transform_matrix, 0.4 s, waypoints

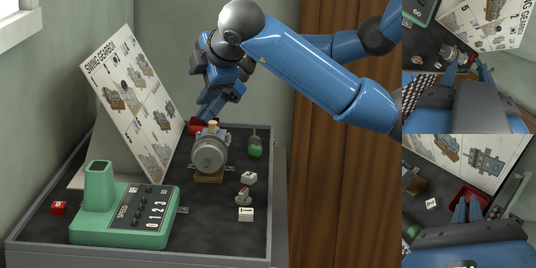R 708 -255 39, 48 51 -71, 72 -69 0, 12. L 648 129 238, 40 -63 -67, 36 -57 74, 52. Base. Camera 428 1333 596, 17 -92 -35, -98 -18 2
right matrix: 0.493 0.723 0.484 0.708 0.513 -0.691 0.510 -0.255 0.703 -0.003 -0.711 0.039; gripper: 0.012
left matrix: 0.844 0.357 0.401 0.648 0.537 -0.566 -0.625 0.129 0.004 0.743 -0.669 0.238; gripper: 0.052
base: 0.000 0.000 0.000

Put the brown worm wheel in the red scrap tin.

right matrix: 0.493 0.723 0.485 0.709 0.513 -0.691 0.509 -0.255 0.703 -0.002 -0.712 0.035; gripper: 0.030
left matrix: 0.844 0.357 0.401 0.648 0.537 -0.566 -0.626 0.130 0.004 0.743 -0.669 0.238
